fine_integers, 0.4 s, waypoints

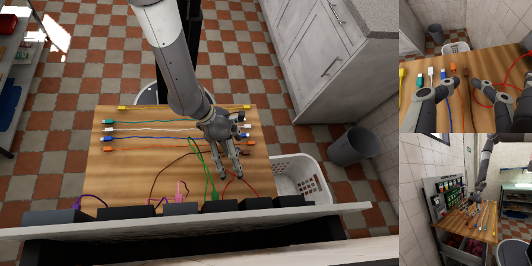R 556 138 870, 21 65 -73, 95 -32 -2, 25, tips 0 -25 176, 30 124 157, 0 23 178, -30 125 157. Camera 862 -120 1565, -45 17 -88, 16 98 11
55596,13782,87011,-20996,-14897,-8138,2459,0,-2493,17613,3034,12425,15722,0,2296,17801,-3034,12465,15658

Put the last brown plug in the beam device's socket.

56884,16987,83562,-21601,-14211,-8376,2439,0,-2533,17620,3034,12452,15698,0,2287,17804,-3034,12435,15655
